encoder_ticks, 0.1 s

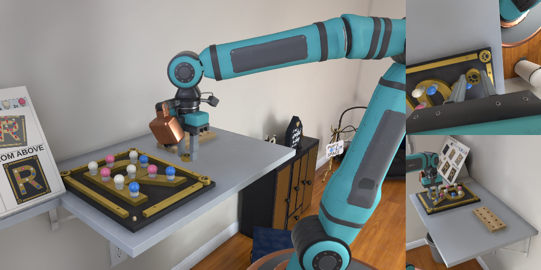R joints -30 -20 123 -1 78 -52, 393 186 96, 0 -1 -100, -99 14 0, 33. Camera -69 849 437, 50 -80 -33, -85 -53 1
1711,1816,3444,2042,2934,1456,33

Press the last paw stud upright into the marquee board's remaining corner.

1598,1871,3404,2051,2917,1792,0
